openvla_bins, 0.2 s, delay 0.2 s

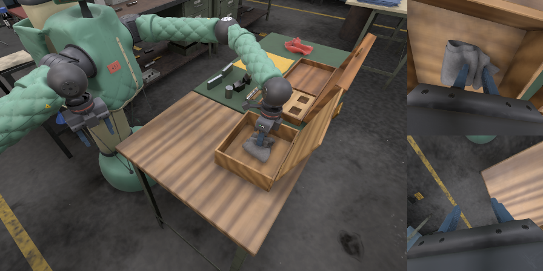R -339 3 692, 2 68 73, 76 -48 43, 70. L 218 16 796, -3 72 69, 57 -56 61, 31. Base. Camera 635, -1 -68 -73

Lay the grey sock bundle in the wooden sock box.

128 128 128 128 128 128 162 128 127 128 128 128 127 90 128 128 128
